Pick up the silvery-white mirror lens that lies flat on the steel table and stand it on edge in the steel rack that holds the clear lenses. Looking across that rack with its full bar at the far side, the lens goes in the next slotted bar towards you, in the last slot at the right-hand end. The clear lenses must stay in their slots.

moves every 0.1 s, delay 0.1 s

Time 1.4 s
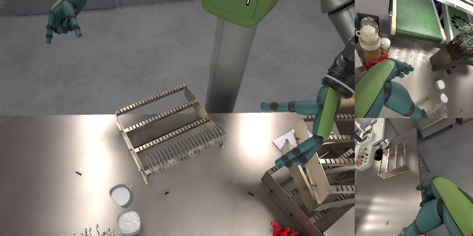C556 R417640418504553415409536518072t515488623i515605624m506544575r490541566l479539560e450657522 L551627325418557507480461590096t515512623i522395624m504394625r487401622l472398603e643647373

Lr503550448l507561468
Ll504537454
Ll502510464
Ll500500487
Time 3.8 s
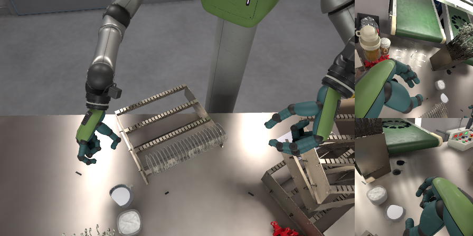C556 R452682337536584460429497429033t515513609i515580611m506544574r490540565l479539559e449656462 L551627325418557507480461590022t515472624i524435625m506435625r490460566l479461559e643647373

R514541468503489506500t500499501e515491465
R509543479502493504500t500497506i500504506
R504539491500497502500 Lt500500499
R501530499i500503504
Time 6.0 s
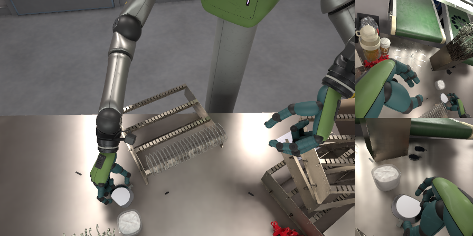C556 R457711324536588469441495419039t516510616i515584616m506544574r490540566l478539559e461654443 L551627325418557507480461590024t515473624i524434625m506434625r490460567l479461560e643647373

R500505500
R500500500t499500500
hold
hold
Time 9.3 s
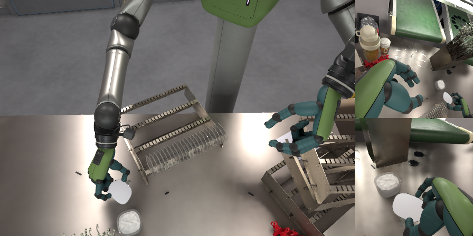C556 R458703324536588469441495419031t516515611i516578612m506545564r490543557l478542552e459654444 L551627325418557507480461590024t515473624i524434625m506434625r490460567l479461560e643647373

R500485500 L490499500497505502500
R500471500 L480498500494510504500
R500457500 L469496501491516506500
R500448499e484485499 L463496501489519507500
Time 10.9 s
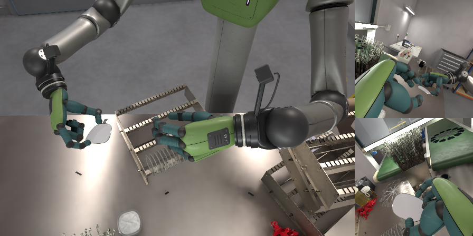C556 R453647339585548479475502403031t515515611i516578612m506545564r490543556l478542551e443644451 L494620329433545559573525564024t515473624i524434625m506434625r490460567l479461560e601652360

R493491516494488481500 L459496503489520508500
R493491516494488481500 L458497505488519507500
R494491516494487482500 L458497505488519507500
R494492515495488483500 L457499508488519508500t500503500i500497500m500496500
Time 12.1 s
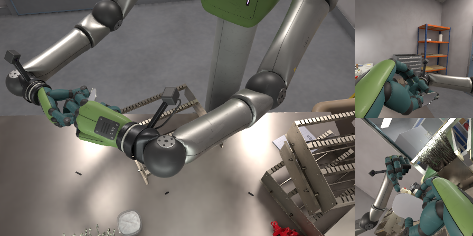C556 R448638353600500506506490401031t517515611i516578612m506545563r490543556l478542551e447640442 L456625343460555574584554505030t515476624i524431625m506430625r490460567l479461560e555634360

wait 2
L499506503500500501500
L497511508500500502500
L494515513500500502500
L493514515500500502500t500498500i500502500m500502500
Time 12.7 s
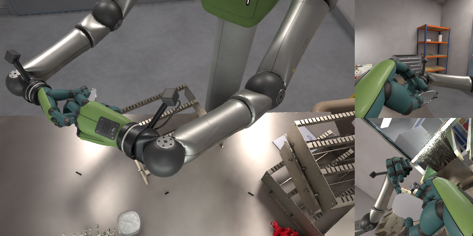C556 R448638353600500506506490401031t517515611i516578612m506545563r490543556l478542551e447640442 L455627345459554574583556505030t515476624i524431625m506430625r490460567l479461560e555637361

Rt500508498i501492497 L494511512t500496500i500504500m500504500
L496507508i500504500m500504500
Lt500499500i499500500m499500500r500500499
L499501501t501493498i499503499m500503499r500500498l500499499
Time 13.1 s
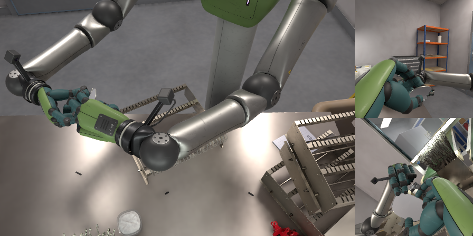C556 R448638353600500506506490401031t516515611i516578611m506545563r490543556l478542551e447640442 L453632350458553574582557505023t515472624i524434625m506434625r490460567l479461560e555641364

Lt500501500i500501500m500500501r500500499l500499500
Lt500496500i500503500m500503500r500500499l500500499
Lt499502502i501500501m500501501r500500501l500500501
Lt500498501i500504500m500505500
Lt500497500i500504500m500505500
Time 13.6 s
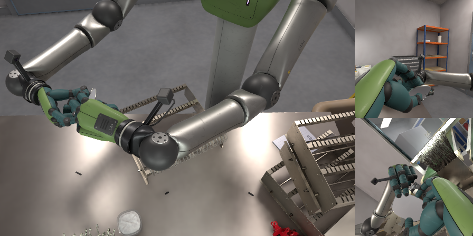C556 R448638353600500506506490401032t516515611i516578611m506545563r490543556l478542551e447640442 L452632350458553574582557505018t515469624i523437625m506436625r490460565l479461559e554641364

Lt500494500i500505500m500505500
Lt500495500i500504500m500505500
Lt500496500i500505500m500505500
Lt500495500i500505500m500505500
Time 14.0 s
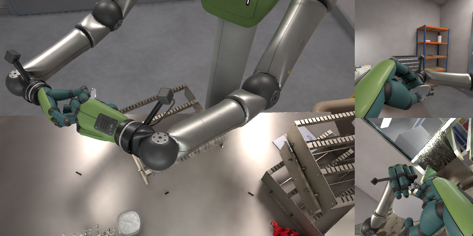C556 R448638353600500506506490401032t516515611i516578611m506545563r490543556l478542551e447640442 L452632350458553574582557505009t515465625i524442625m506442626r490460566l479461560e554641364

Lt500499500i500505500m500505500
Lt500498499i500503500m500501499
Lt501490496i499503498m500504497r500500499l500500499
Lt502481493i498506497m500507496r500500497l501500497
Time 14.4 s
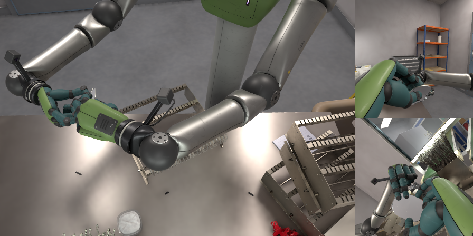C556 R448638353600500506506490401032t516515611i516578611m506545563r490543556l478542551e447640442 L452632350458553574582557505004t515465625i524446626m506445626r490460566l479461560e554641364

Lt502478492i498508496m499510495
Li498509496r500500497l501500497
Lt502481492r500500497l500500498
Ll500500498
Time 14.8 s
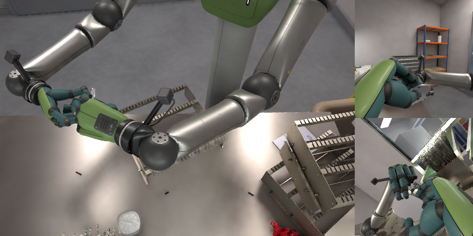C556 R448638353600500506506490401032t516515611i516578611m506545563r490543556l478542551e447640442 L452632350458553574582557505002t516462624i524445625m506445625r490460563l479461557e554641364

Lr500500497l500500498
hold
Lt501481493r500500497l500499498
R499500500t500505499i501496499
R497500500t501500500i500499500
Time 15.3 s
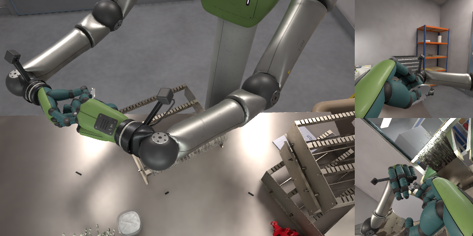C556 R448638353600500506506490401032t516515611i516578611m506545563r490543556l478542551e447640442 L452632350458553574582557505002t515462624i523446625m506445625r491460559l479460553e554641364

R496500500t500499502i500501502 Lr499499498l500499498
R495500500i499502503
R490500499t499496504i499504505m500499503r500499502l500499502
R483500499t499495506i500506506m500499506r500497504l501498503 Lr500498499l500499499
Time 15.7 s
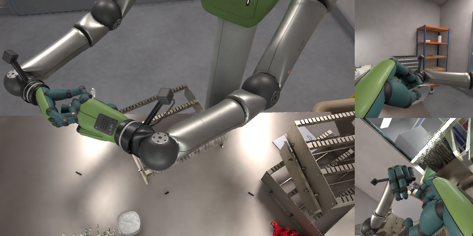C556 R447638353600500506506490401033t516514612i515579613m506545563r490543556l478542551e447638441 L452632350458553574582557505002t515462624i523446625m506445625r490459557l478459551e554641364

R479500499t499495506i500506507r500498506l501498506
R482499502500501500500t499493508i500508509m500500506r500500504e496450475
R491498502t501493507i500504506m500500505r500500503l500500503e499469486
Rt502495504i500504503m500500505r500500502l500500502e500490496
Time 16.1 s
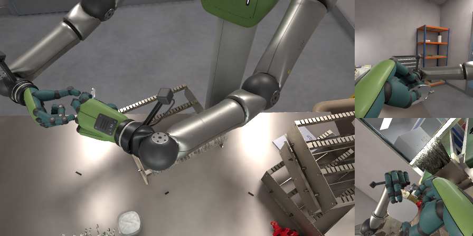C556 R439638353600500506506490401044t515507620i515588622m506544569r490541562l479539557e445622432 L452632350458553574582557505002t515462624i523446625m506445625r490457556l478458551e554641364

Rr500500502l500500502
Rt501498500r500500502
R500500501t499498500
Rt498499500r500499501
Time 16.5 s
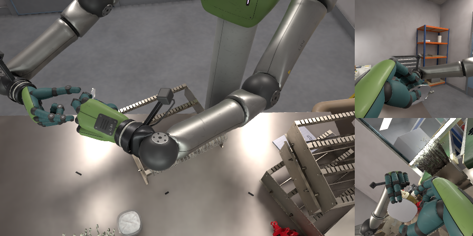C556 R438637353600500505505490401051t517502624i515592625m506544574r490541564l479539559e445619431 L452632350458553574582557505002t515462624i523446625m506445625r490457556l478458551e554641364

Rr500499501
hold
hold
R497502501501501500500e497523514
R495502506502503500500e494546532
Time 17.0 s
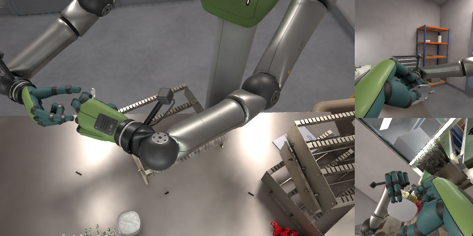C556 R438637353600500505505490401052t515501624i515592625m506544574r490540566l479539559e445619431 L452632350458553574582557505002t515462624i523446625m506445625r490457556l478458551e554641364

R495501511502504500500
R495500512502505500500
R490502518504509500500 L501501500499499500500
R485504528506513500500 L501502501497498499500
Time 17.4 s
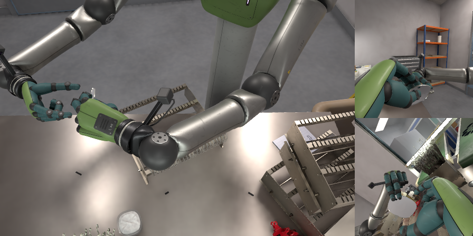C556 R436638357600501500500493400052t515501624i515592625m506544574r490540566l479539559e442636444 L453632350458553574582557505002t515462624i523446625m506445625r490457556l478458551e554641364

R482504536508515500500 L502502503495497497500
R480504540509517500500 L505505503491495494500
R478504542509518500500 L507508504487493492500
R481503538508516500500 L507507506485491492500e524506491
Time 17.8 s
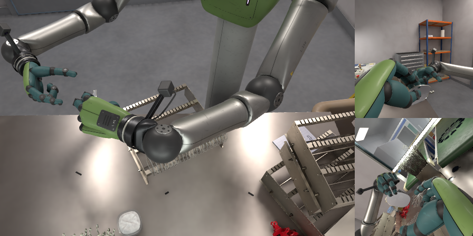C556 R428640370598503478478505403052t515501624i515592625m506544574r490540566l479539559e440650469 L454633351458561567584553504002t515462624i523446625m506445625r490457556l478458551e558643364

R485502530506512501500 L507508506483490491500e529500485
R491502519504508501500 L508510506483490491500e526496486
R494501512502505500500 L507510507483491491500
L507510507483491490500
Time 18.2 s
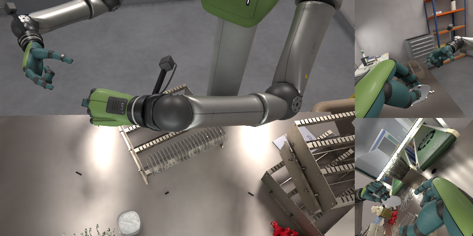C556 R422641383591507460459514410052t515501624i515592625m506544574r490540566l479539559e439654489 L457638352459580543590543505002t515462624i523446625m506445625r490457556l478458551e569644359

L507509506483490490500
R501500499500500500500 L507510506484490491500
L506510507483491490500
L506511507483491490500
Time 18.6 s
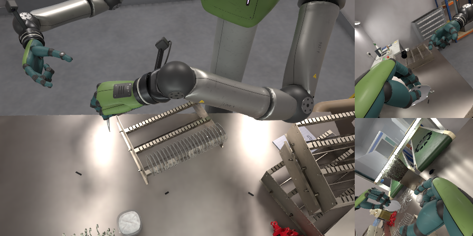C556 R421641384591507458458514411052t515501624i515592625m506544574r490540566l479539559e439654491 L460643354468593516595531509002t515462624i523446625m506445625r490457556l478458551e574643356

L506511506483490490500
R500500500 L506512507483490490500
L506513507483491490500
L506514507483491490500
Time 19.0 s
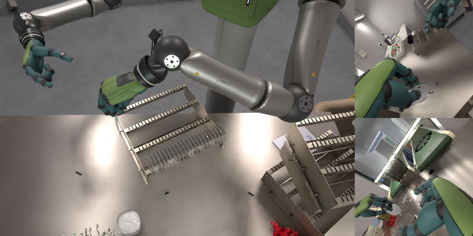C556 R421641384591507458458514411052t515501624i515592625m506544574r490540566l479539559e439654491 L464648356482598487597520516002t515462624i523446625m506445625r490457556l478458551e572641355

L506515507483490490500
L505517507483490491500
L505519506483491491500
L506524506483490490500
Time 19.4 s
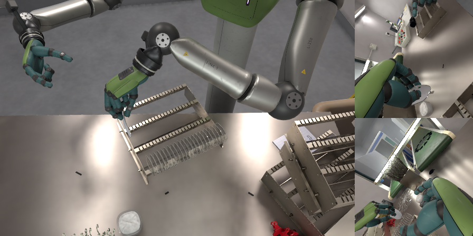C556 R421641384591507458458514411052t515501624i515592625m506544574r490540566l479539559e439654491 L467655358499592461596512526002t515462624i523446625m506445625r490457556l478458551e567641357

L505528506484491490500
L503535505488493493500
L502539503493496496500
L501536501497498498500
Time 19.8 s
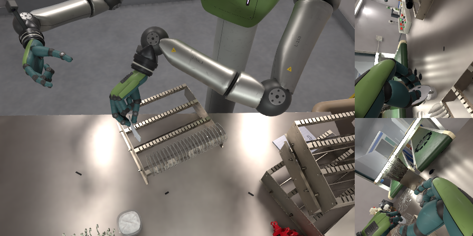C556 R421641384591507458458514411052t515501624i515592625m506544574r490540566l479539559e439654491 L470667360516580443593507536002t515462624i523446625m506445625r490457556l478458551e562644362

L501529500e503507504
L500519500
L500511500
L500506500
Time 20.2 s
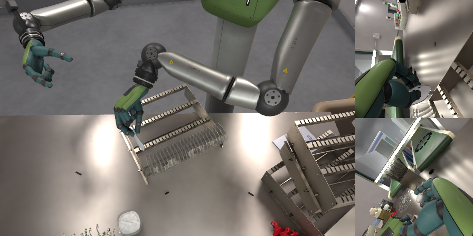C556 R421641384591507458458514411052t515501624i515592625m506544574r490540566l479539559e439654491 L470679360519578441592506538002t515462624i523446625m506445625r490457556l478458551e562647365

hold
hold
hold
L500501501499501499500
L500503502498502499500
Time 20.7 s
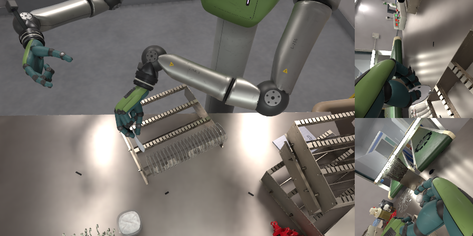C556 R421641384591507458458514411052t515501624i515592625m506544574r490540566l479539559e439654491 L470680360519578441592506538002t515462624i523446625m506445625r490457556l478458551e563648365

L500505503498502499500
L500506503498502499500
L500505502498502499500
L500503501
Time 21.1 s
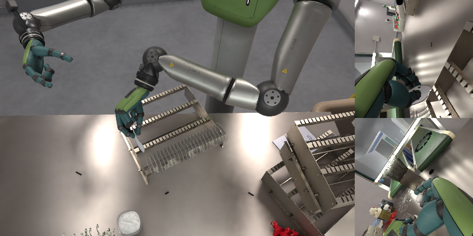C556 R421641384591507458458514411052t515501624i515592625m506544574r490540566l479539559e439654491 L470683361518576438594506534002t515462624i523446625m506445625r490457556l478458551e563649365

L500501500500501500500
hold
L500500500
hold
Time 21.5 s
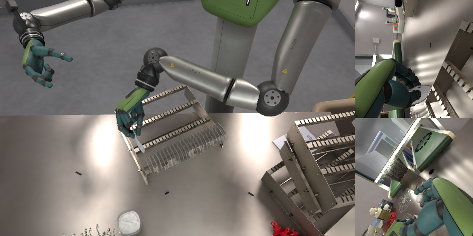C556 R421641384591507458458514411052t515501624i515592625m506544574r490540566l479539559e439654491 L470683361518576437594506533002t515462624i523446625m506445625r490457556l478458551e563649365

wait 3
L499502501
L499503501
L500504500
L500505499
L500505499
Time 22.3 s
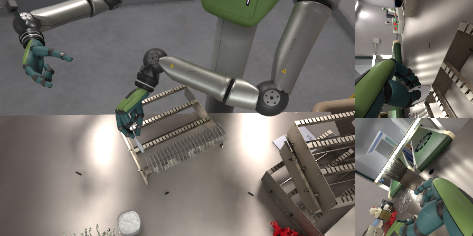C556 R421641384591507458458514411052t515501624i515592625m506544574r490540566l479539559e439654491 L470684361517576437594506533002t515462624i523446625m506445625r490457556l478458551e563649366

L500505500
L500505501
L500504501
L500503500
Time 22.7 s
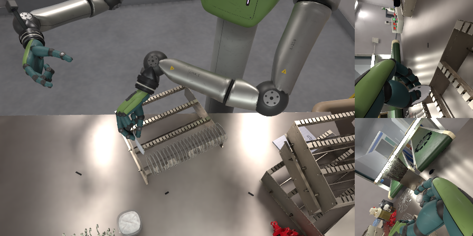C556 R421641384591507458458514411052t515501624i515592625m506544574r490540566l479539559e439654491 L470686361518576437594506533002t515462624i523446625m506445625r490457556l478458551e563650366

hold
hold
L500500500
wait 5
Lt501490497i499505499m500505498
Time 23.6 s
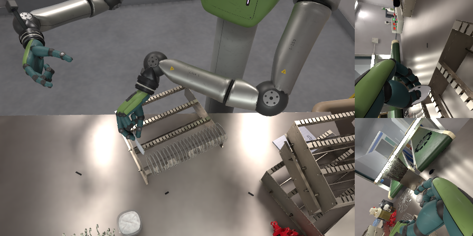C556 R421641384591507458458514411052t515501624i515592625m506544574r490540566l479539559e439654491 L470687361518576437594506533002t515462624i523445625m506445625r490457556l478458551e563650366

Lt501500500i500501500m500501500
Lt500501500i500499500m500499500
Lt500501500i500498500m500498500
Lt500501500i500497500m500497500
Lt500502500i500497500m500497500
Lt500505500i500495500m500494500r500500503l500502503
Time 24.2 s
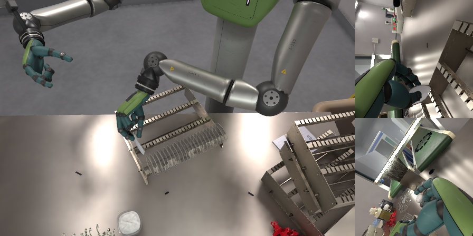C556 R421641384591507458458514411052t515501624i515592625m506544574r490540566l479539559e439654491 L470687361518576437594506533007t515465625i523443625m506442626r490457556l478458551e563650366

Li500495500r500501504l500501503
Lr500502507l501502506
Ll501500504
L500498501t500503500i500496500m500497500r500500504l500500503
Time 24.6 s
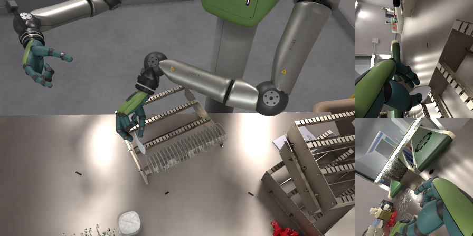C556 R421641384591507458458514411052t515501624i515592625m506544574r490540566l479539559e439654491 L470687361518576437594506533017t515469625i523438625m506437626r490459562l478460556e563650366

L499495504r500500502l500500502
L498489509t500504500i500496500m500496500r500500502
L496484514t500504500i500496500m500496500
L495478517t500504500i500496500m500496500r500500502l500500501
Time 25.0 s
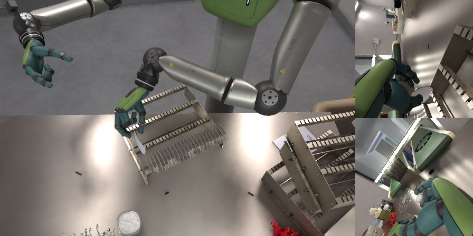C556 R421641384591507458458514411052t515501624i515592625m506544574r490540566l479539559e439654491 L469684364517576437594506533024t515473625i523433625m506433626r490459565l478460558e562650367

L494472518t500504500i500496500m500496500
L495468517t500503500
L496465515l501501501
L497470511e486488499
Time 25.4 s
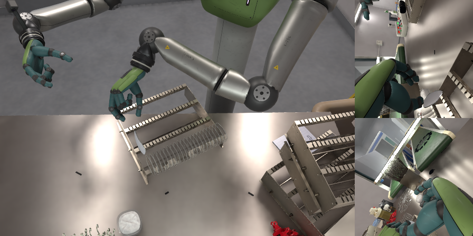C556 R421641384591507458458514411052t515501624i515592625m506544574r490540566l479539559e439654491 L467671371517576437594506533033t515477625i523429625m506429626r490459566l478460559e556648368

L498479507
L499489503
L500496501
hold
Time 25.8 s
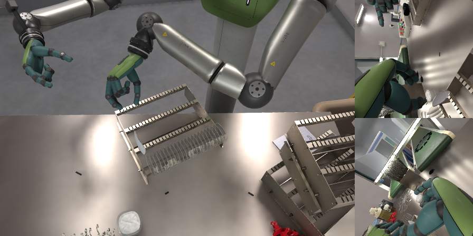C556 R421641384591507458458514411052t515501624i515592625m506544574r490540566l479539559e439654491 L466663374517576437594506533034t515477625i523429625m506429626r490459566l479461560e552644368

hold
hold
hold
hold
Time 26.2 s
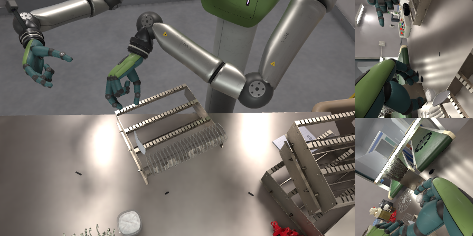C556 R421641384591507458458514411052t515501624i515592625m506544574r490540566l479539559e439654491 L466663374518576437594506533034t515477625i523429625m506429626r490459566l479461560e552644368

hold
hold
hold
hold
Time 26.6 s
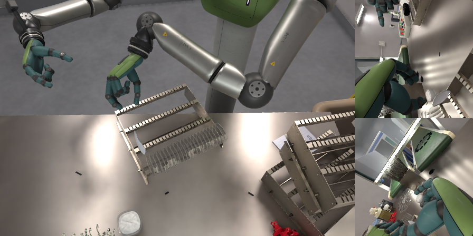C556 R421641384591507458458514411052t515501624i515592625m506544574r490540566l479539559e439654491 L466663374518576437594506533034t515477625i523429625m506429626r490459566l479461560e552644368

done
